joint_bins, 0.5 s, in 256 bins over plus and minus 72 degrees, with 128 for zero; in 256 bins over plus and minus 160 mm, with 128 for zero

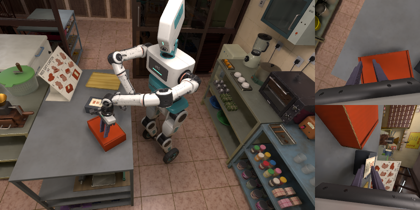R joints 101 -6 -142 105 63 -99 74, 485 -192 82, 63 -66 -41, 28 -29 91, 26. L joints 104 14 -115 66 101 -67 52, 625 97 141, 24 0 -97, 2 -100 0, 40. Torso joints 384. Base. Camera 828 751 1073, -49 -50 -71, -78 62 9

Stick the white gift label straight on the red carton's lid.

128 128 128 128 128 128 128 0 128 128 128 127 128 128 128 79 128 128 128 128
